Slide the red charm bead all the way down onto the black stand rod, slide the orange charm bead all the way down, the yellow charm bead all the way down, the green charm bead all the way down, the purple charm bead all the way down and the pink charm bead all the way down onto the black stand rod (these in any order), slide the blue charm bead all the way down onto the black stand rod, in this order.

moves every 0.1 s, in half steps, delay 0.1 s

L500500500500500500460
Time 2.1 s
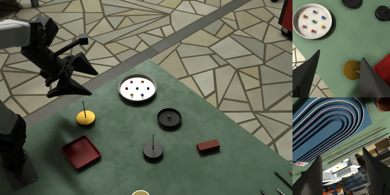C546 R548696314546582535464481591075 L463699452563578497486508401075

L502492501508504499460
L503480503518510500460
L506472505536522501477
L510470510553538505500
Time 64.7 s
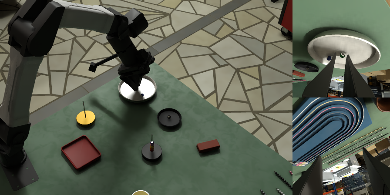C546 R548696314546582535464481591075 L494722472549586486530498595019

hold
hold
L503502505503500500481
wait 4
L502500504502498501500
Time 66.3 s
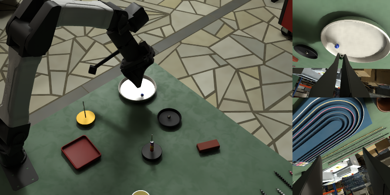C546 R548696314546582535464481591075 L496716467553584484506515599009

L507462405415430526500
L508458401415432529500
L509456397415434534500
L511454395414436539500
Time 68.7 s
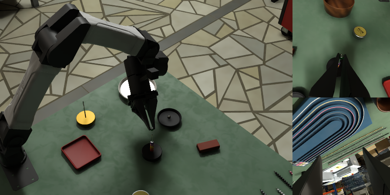C546 R548696314546582535464481591075 L504702411522556420403502475009

L504506495
L506514492
L508518491
L509518492
L508512496
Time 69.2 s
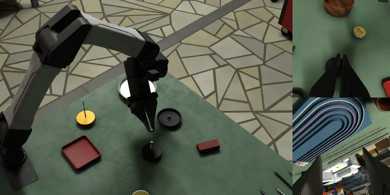C546 R548696314546582535464481591075 L504703410521555419403501475009

L507508498
hold
hold
hold
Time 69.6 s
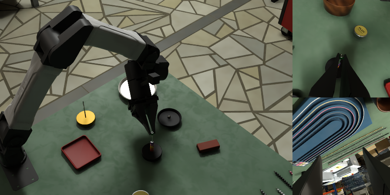C546 R548696314546582535464481591075 L505705409521556420403501475009

L504504498
L504508498
L506512499
L506510499
hold
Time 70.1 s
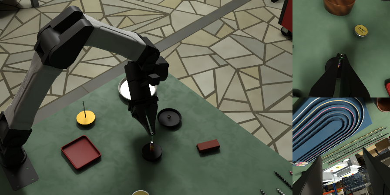C546 R548696314546582535464481591075 L505706409521555420403501475009

hold
hold
L503504503
L502508507
hold
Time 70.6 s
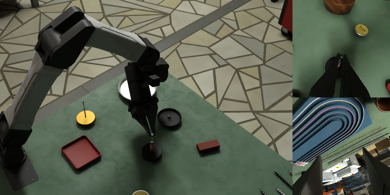C546 R548696314546582535464481591075 L505707409521555419403500475009

hold
hold
hold
L505514507500500497500
L504526511501502496500
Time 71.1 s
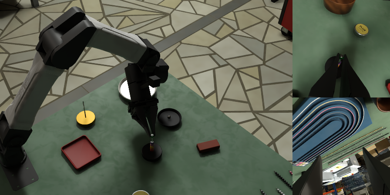C546 R548696314546582535464481591075 L505707410521555419403500475009

L504532511
L502530507503502497500
L503522503
hold
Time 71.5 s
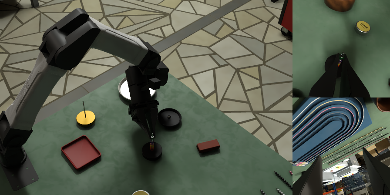C546 R548696314546582535464481591075 L505711411521555419403499475009

hold
hold
L500508503501500498510
hold
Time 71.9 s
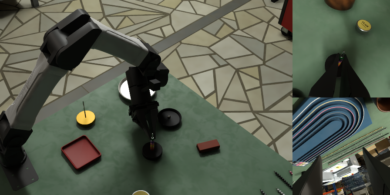C546 R548696314546582535464481591075 L505711410521555419403499475009

hold
hold
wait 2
L496490517504494495500
L494478536509490489500
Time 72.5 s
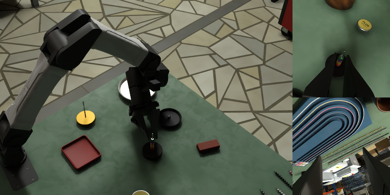C546 R548696314546582535464481591075 L505712411521555419403500475019

L492470558529494477500
L490470572550502464500
L491484575571514457500
L489500576585522456500
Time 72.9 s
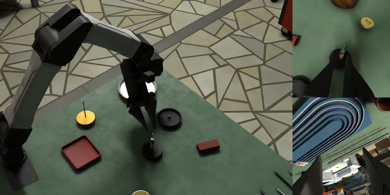C546 R548696314546582535464481591075 L504707417529559425405510471019

L492514579594528461500
L495520586602530464500
L495524594605532469500
L494524606608530475500
